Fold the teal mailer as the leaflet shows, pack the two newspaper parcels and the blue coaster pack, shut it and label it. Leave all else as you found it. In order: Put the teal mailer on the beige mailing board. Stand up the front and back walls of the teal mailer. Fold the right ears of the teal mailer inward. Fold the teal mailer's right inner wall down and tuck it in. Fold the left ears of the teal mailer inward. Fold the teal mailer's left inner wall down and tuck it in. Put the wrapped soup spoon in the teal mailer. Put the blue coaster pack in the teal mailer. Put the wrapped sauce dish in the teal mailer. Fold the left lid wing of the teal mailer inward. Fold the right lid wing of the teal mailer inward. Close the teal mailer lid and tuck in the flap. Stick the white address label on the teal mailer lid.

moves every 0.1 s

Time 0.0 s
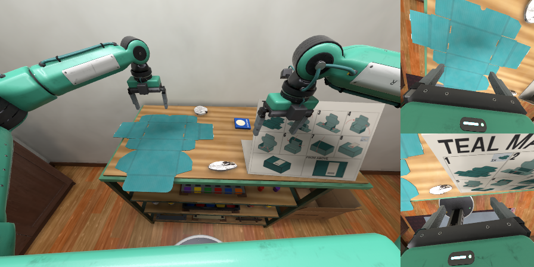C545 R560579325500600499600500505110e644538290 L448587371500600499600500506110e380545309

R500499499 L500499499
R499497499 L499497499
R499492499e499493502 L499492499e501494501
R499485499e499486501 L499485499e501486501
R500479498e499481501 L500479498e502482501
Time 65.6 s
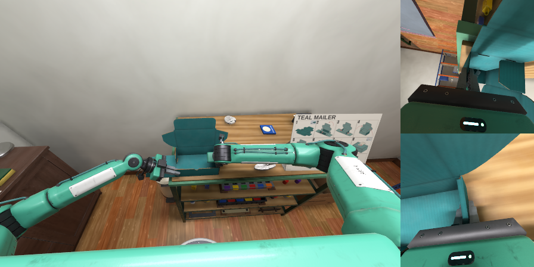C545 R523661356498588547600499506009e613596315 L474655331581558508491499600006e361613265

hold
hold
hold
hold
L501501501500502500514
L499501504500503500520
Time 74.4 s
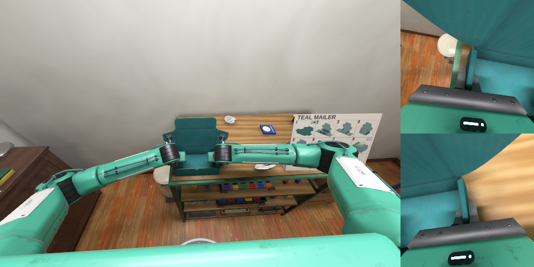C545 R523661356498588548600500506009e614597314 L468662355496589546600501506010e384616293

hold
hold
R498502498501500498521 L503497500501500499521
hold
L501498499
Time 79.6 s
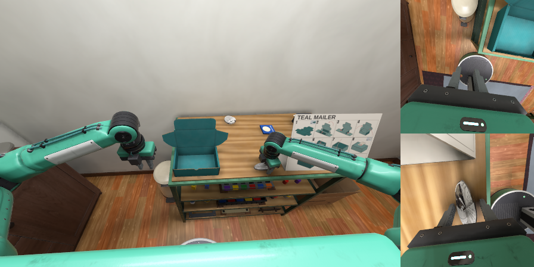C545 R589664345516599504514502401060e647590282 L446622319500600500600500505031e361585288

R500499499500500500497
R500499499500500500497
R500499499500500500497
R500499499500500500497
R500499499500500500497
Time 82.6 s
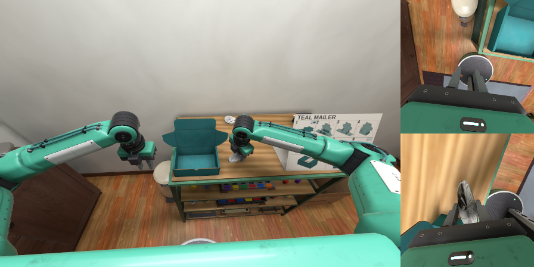C545 R545640347514599509551500414041e627591307 L446622319500600500600500505031e361585288

R432482501500483500500e447503539
R432482502500483500500e446492538
R433490502500484500500e445484536
R437504502500488500500e445493528
R452510501500492500500e457505516
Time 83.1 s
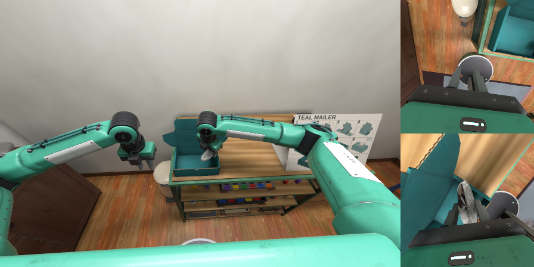C545 R511637348512599512572499431041e598588325 L447622319500600500600500505031e362585288

R477506500e479505506
hold
hold
R502499499500500501500
R501507500
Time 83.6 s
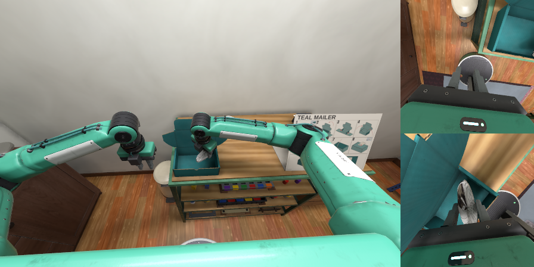C545 R508638348511599512574500432041e592589327 L447622319500600500600500505031e361585288

R501521501 L500499499
R501531501
R501535500
R501535500e498514495
R502535499
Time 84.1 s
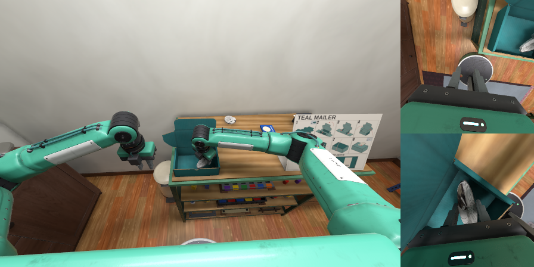C545 R508655349511599512573500432041e592597324 L447622319500600500600500505031e361585288

R501528499
R501521499
R501511500
hold
hold
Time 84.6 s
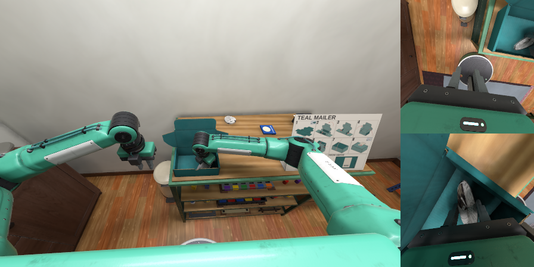C545 R508663349511599512574500432041e592601323 L447622319500600500600500505031e361585288

hold
R501501499500500500513
hold
hold
hold
R501487498
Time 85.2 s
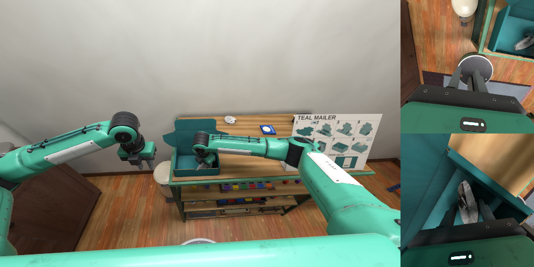C545 R508663349511599512574500432054e592601323 L447622319500600500600500505031e361585288

R500463498e501483507
R500445498500499500500e502474510
R501440496e502472510
R505446482498493500500e508476506
R511454460497484501500
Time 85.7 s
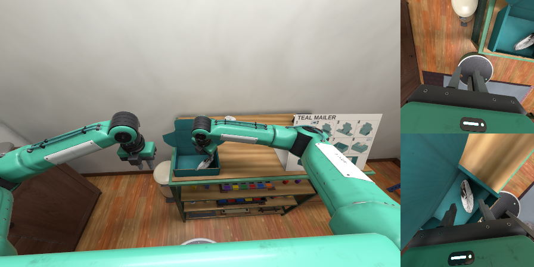C545 R509639346510599512576500436054e595589326 L447622319500600500600500505031e361585288

R517461445496477501500e525474498
R519463440495475501500e525468498
R515471452495480501500e518477497
R508486475497490500500e508491498
hold
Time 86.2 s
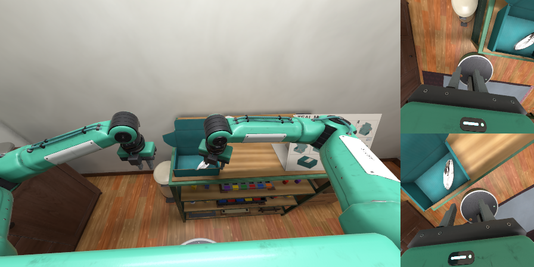C545 R516623323505599509594498465054e604579326 L447622319500600500600500505031e361585288

hold
hold
hold
hold
R501500497
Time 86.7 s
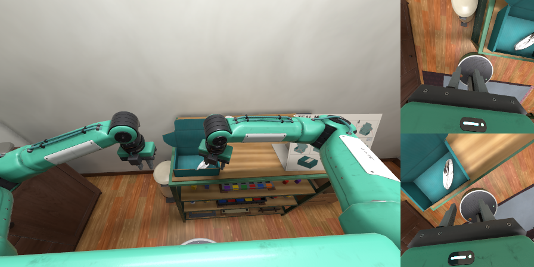C545 R516623323506600508594498465054e604578325 L447622319500600500600500505031e361585288

hold
hold
R501499499
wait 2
B501495498
B504487494
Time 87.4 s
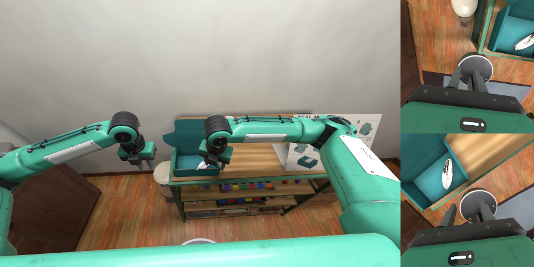C545 R516623322506600508594497465054e605579325 L447622319500600500600500505031e362585288

B506477490
B508468486
B510460482
B513452478
B514446475
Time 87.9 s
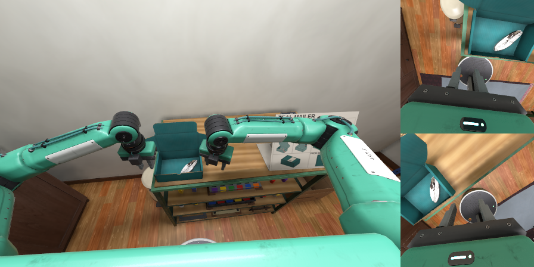C545 R517623323506600508594498465054e605579325 L447622319500600500600500505031e362585289

B515440473
B516436471
B517433469
B517431468
B517431469
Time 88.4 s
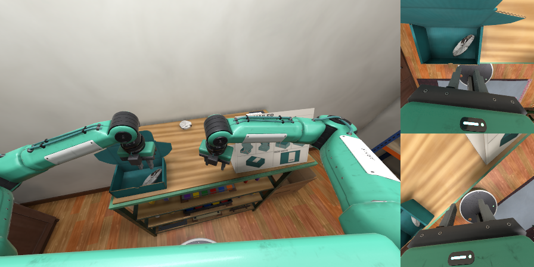C545 R516623322506600508594498465054e605578325 L447622319500600500600500505031e361585288

B517432470
B516435470
B515439472
B514445475
B512451478
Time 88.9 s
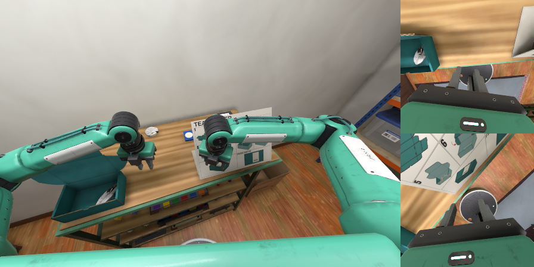C545 R516623322505600508594498465054e603578325 L446622319500600500600500505031e360585288

B510459481
B509467485
B507476488
B504485493
hold
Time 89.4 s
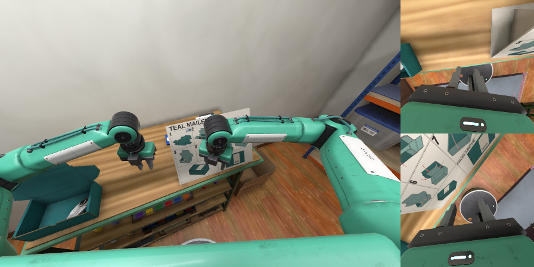C545 R516623322505600508594498465054e603578325 L446622319499600500600501505031e360585287

hold
hold
hold
hold
hold
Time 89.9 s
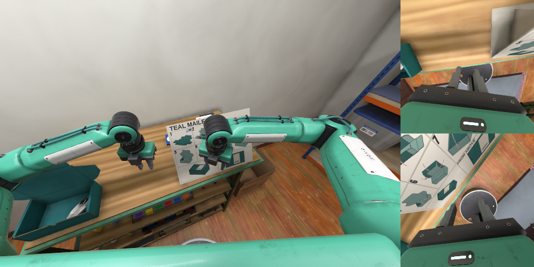C545 R516623322506600508594498465054e604578325 L447622319500600500600500505031e361585288

hold
hold
L498499503500500500540
L488500524500498500540
L477502547500497500540
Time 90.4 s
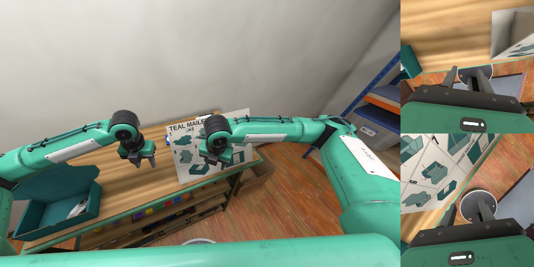C545 R516623322506600508594498465054e604579325 L445622323500600500600500506060e361585288

L472503559500496500540
L473504561501496500531
L477505562501495500500
L480507563501495500500
L486510564501495500500e522499525
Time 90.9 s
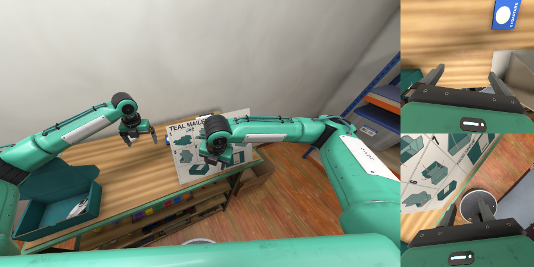C545 R516623322506600508594498465054e604578325 L431626356500600499599500514110e365585292

L493513564501494501500e529500530
L504516563501493501500e538502535
L516520560501493500500e546505537
L531523552501493500500e552505537
L543524542501494501500e557507534
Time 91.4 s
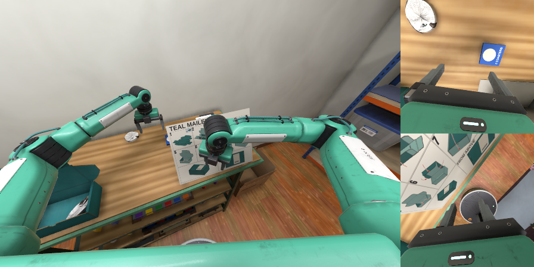C545 R516623322506600508594497465054e604578325 L435636387501600499597500526110e384586309

L553524531e558508529
L555526521502499500500
L537534510
L515540502
L502528499
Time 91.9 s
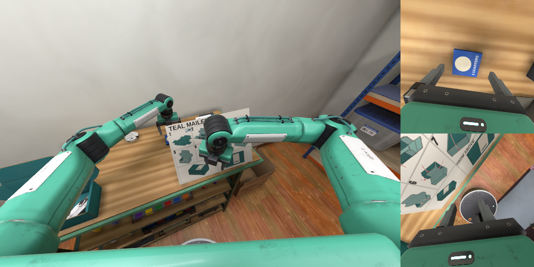C545 R516623322505600508594498465054e604578325 L454653397500600500596500528110e405592318

L500510499
hold
hold
hold
hold
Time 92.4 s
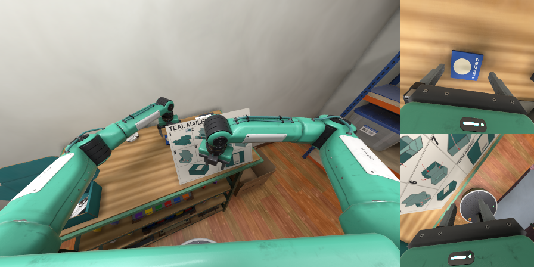C545 R516623322505600508594498465054e604578325 L455655398500600500596500528110e406594317

hold
hold
L501498498
hold
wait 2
L499508497
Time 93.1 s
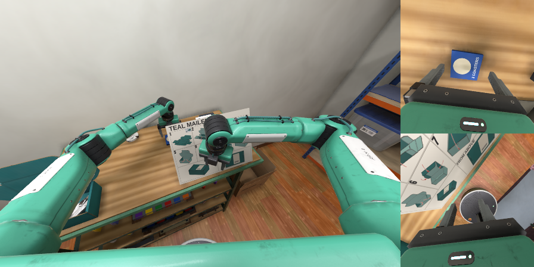C545 R516623322505600508594498465054e604578325 L455655397500600500596500528110e406594318

L498517495
L499520496
L500516499
L501512499
L500509498
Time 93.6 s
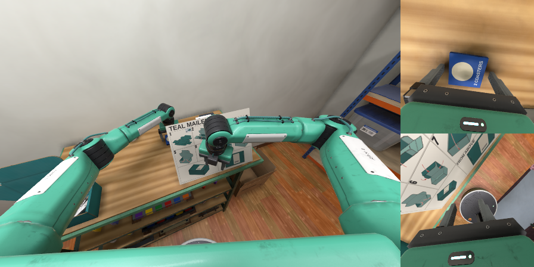C545 R516623322505600508594498465054e604578325 L454665396500600500596500528110e407598316

hold
L500500499
L500499499500500500497
hold
L500498499500500500497
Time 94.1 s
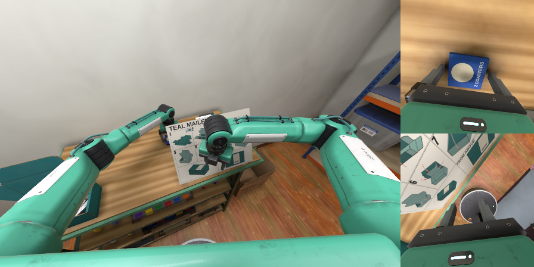C545 R516623322505600508594498465054e604578325 L454666396500600500596500528104e407598316

hold
L500499499500500500497
hold
L500499499500500500497
hold
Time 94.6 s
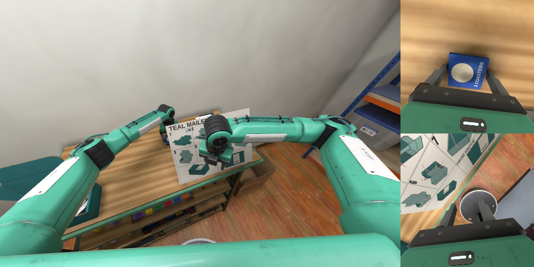C545 R516623322505600508594498465054e604578325 L454666396500600500596500528098e408598316

L500498499500500500497
hold
L500499498500500500497
hold
L500499499501500500497
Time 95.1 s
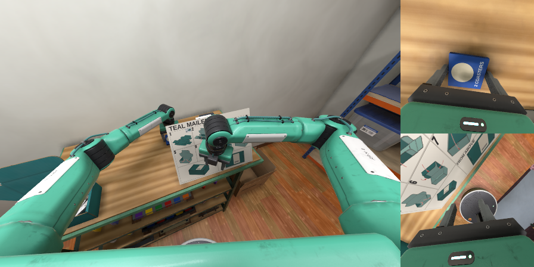C545 R516623322505600508594498465054e604578325 L454665396500600500596500528089e407598316

hold
L500499499500500500497
hold
L500499499500500500497
hold
L500498498500500500497
L500498498500500500497
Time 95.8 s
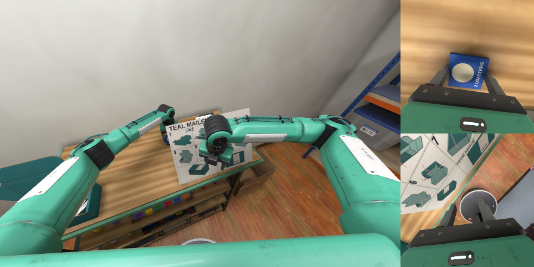C545 R516623322505600508594498465054e604578325 L454665396500600500596500528085e407598316

L500499499500500500497
L500499499500500500497
L500498499500500500497
L500498499500500500497
L500499499500500500497
L500489499501500500497e500493503
L500472498501500500497e495486504
L495456498500500500497e491482504
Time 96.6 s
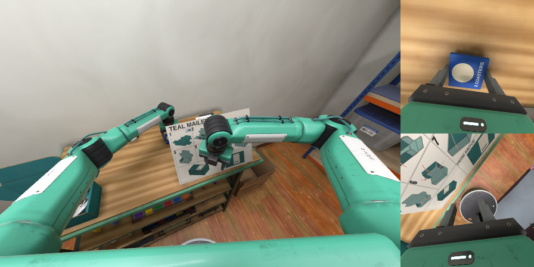C545 R516623322505600508594498465054e604579325 L454661396500600501596500528084e406596316

L487450498e487480503
L474450495e477479498
L461455487500500500497e466482491
L453464476500503500500e456487481
L453470465500507500500
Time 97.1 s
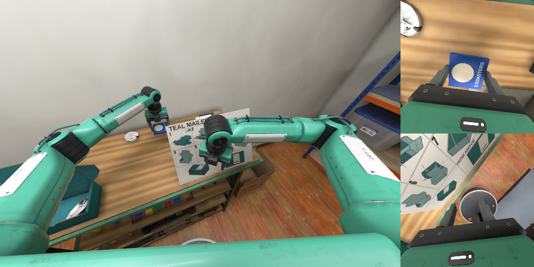C545 R516623322505600508594498465054e604578325 L439637391500600500596500527084e389586312

L462475455500510500500
L473480446499511500500
L485483440499511500500
L497487436499510500500e466495468
L508490435499509500500
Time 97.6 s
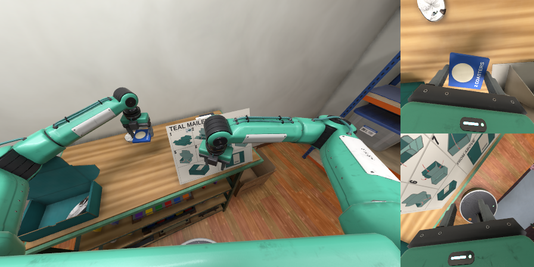C545 R516623322506600508594498465054e605579325 L427627364500600501600500509084e366584294

L516491435499508500500
L523494437499507500500
L528495439499507500500
L532497440499507500500
L535498442499506500500
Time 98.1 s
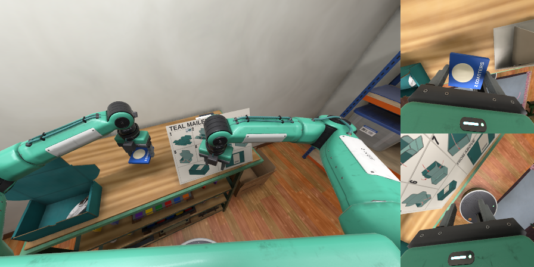C545 R516623322506600508594498465054e604579325 L438624332500600501600500495084e359584286

L529499454499504500500
L516499477
hold
hold
hold
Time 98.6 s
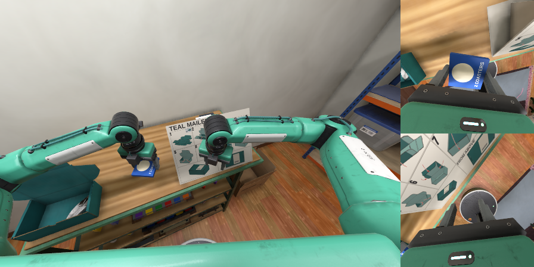C545 R516623322506600508594498465054e604579325 L446623321500600500600500492084e361586287

L501499498
Le500497501
B499505503
B498514510
B497525518
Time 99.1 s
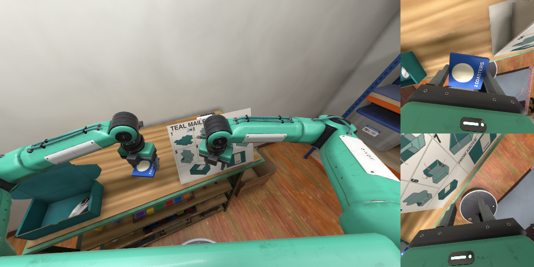C545 R515623322505600508594498465054e602578325 L445623320499600500600501492084e359585287

B495535525
B493544531
B492552537
B491558541
B490562545
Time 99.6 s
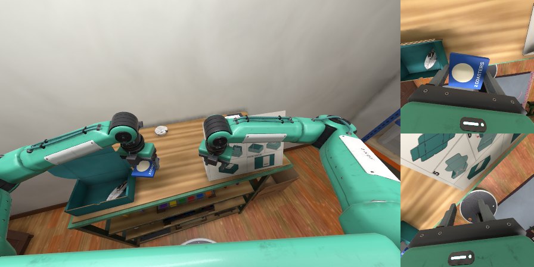C545 R516623322505600508594498465054e604578325 L446623320500600500600500492084e360585287

B489566548
B488568549
B488569550
B488568549
B489564547
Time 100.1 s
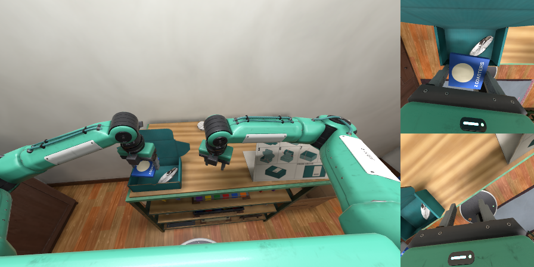C545 R516623322506600508594497465054e605578325 L446624320500600500600500492084e361585287

B490559543
B492553539
B493546533
B495537527
B496528520
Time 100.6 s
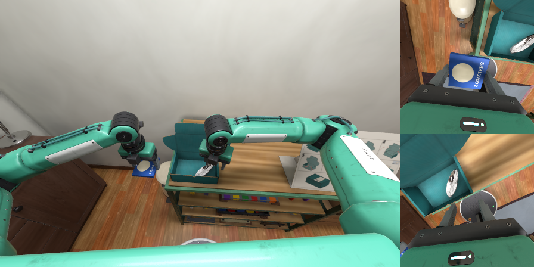C545 R517623322506600508594497465054e606579325 L447624320500600500600500492084e362585288

B498517512
hold
hold
hold
hold
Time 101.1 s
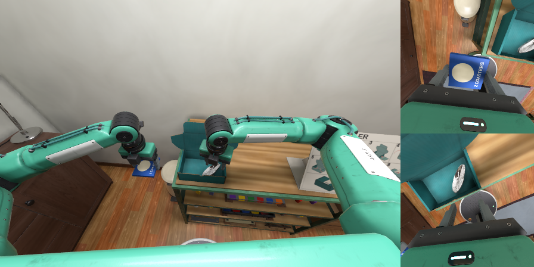C545 R516623322505600508594498465054e604579325 L446623320500600500600500492084e361585288

hold
hold
hold
hold
hold
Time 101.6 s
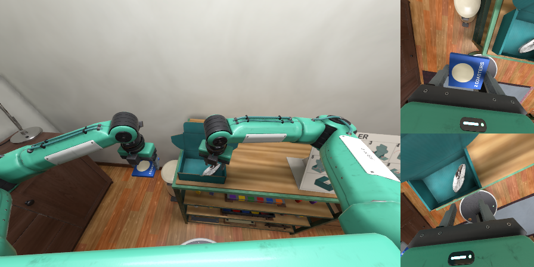C545 R516623322506600508594498465054e604579325 L446624320500600500600500492084e361585287

R529498497501497500540
R558496496503493500540
R573496500504491500540
R571498507504491500526
R567500518504490500500e559488443
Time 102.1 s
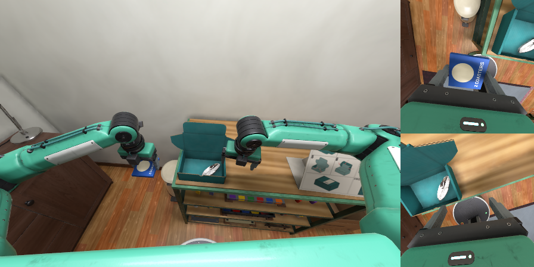C545 R542622323504599513597499476110e631575307 L446623320500600500600500492084e360585288

R561502529504490499500e550486446
R554504539504490499500
R547507547504489499500
R539509554504489500500
R532510559504490500500
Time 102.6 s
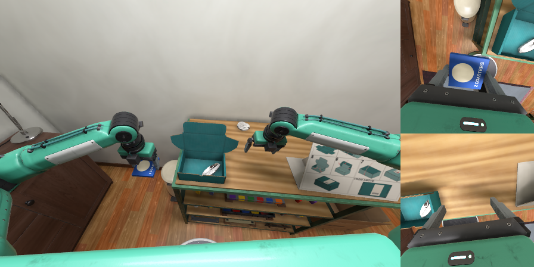C545 R569625345500598521600501495110e648571287 L446623321500600500600500492084e360585288

R523511563504490500500
R516512565504490500500e487504520
R511512566504491500500e482505526
R507513566504492499500e477507531
R502514566504493499500
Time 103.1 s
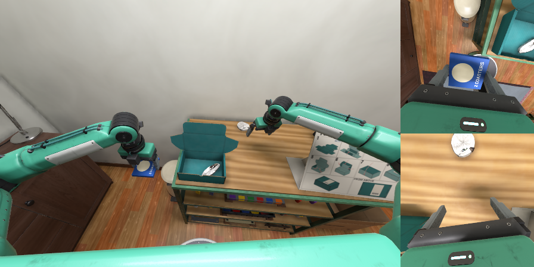C545 R579632380496596526599501512110e642574295 L446624320500600500600500492084e360585287

R499514567503495500500
R496515567
R494516565501499500500
R492516563e445507543
R491517560
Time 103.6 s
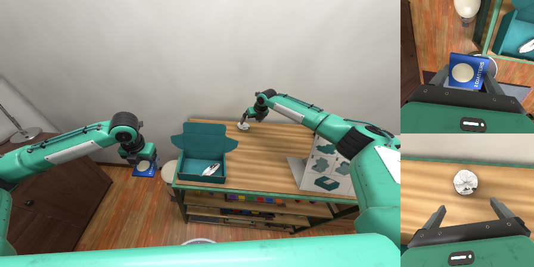C545 R579641415495596528599501517110e620579315 L446623320500600500600500492084e360585287

R492527539
R494539514
R497531500
hold
R497500499
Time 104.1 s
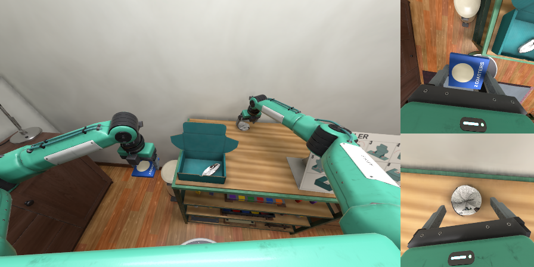C545 R578654425495596529599500517110e607585321 L446623320500600500600500492084e360585287

hold
R498500499
R499506503
R499513506
R499517505
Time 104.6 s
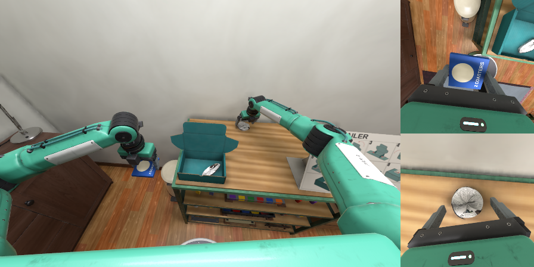C545 R577657427495596529599500517110e604587323 L446623320500600500600500492084e360585287

R499516502
R500512499
R500507498
R501503498500500500500
R500501498
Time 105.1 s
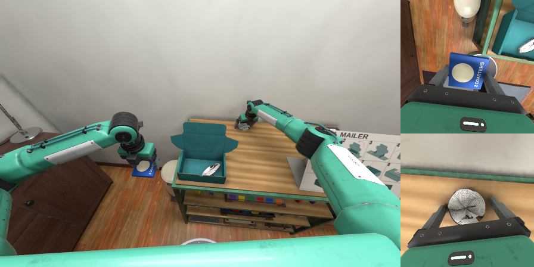C545 R577663428495596529599500517110e601590323 L446623320500600500600500492084e361585287

hold
R500499498500500500497
hold
R500499499500500500497
hold
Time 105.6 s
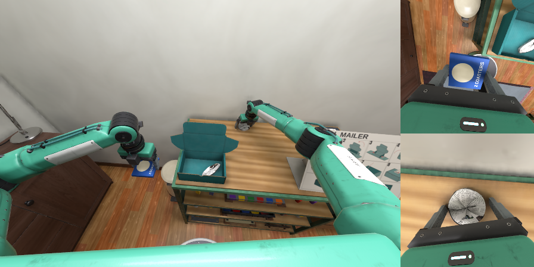C545 R577663428495596529599500517104e601590323 L446623320500600500600500492084e361585287

R500499499500500500497
hold
R500499498500500500497
hold
R500499498501500500497
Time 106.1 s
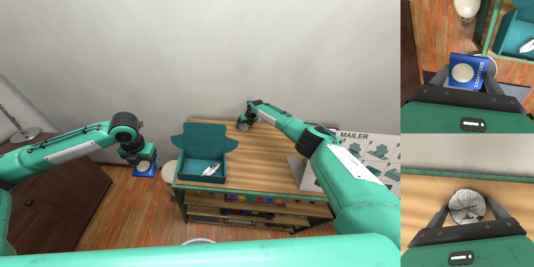C545 R577663428495596528599500517098e601590323 L446623320500600500600500492084e361585287

hold
R501499499500500500497
hold
R500499499500500500497
hold
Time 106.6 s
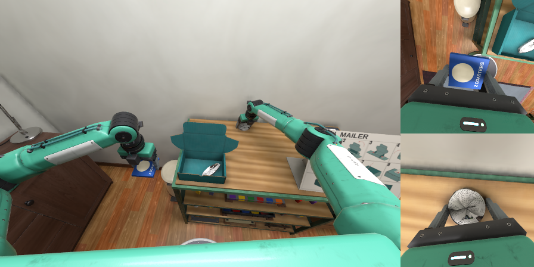C545 R577663428495596529599500517089e601590323 L446623320500600500600500492084e361585287

R500499498500500500497
hold
R500499498500500500497
hold
R500499499500500500497
